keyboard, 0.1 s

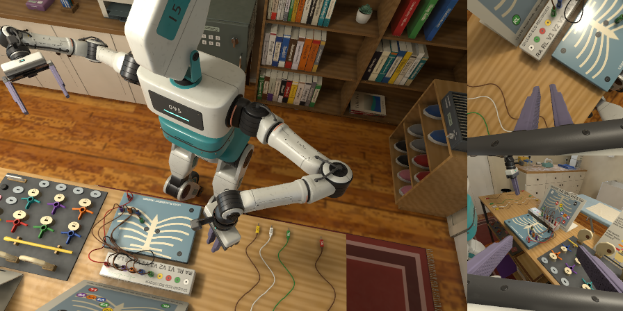R -630 793 711, 50 44 -74, -83 0 -56, 128. L -44 965 274, -20 97 -12, -52 0 86, 20. Base. Camera 1145, 2 84 53, 100 -2 0

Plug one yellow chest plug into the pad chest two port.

L> d11 f4 w6 i1 q3 l2
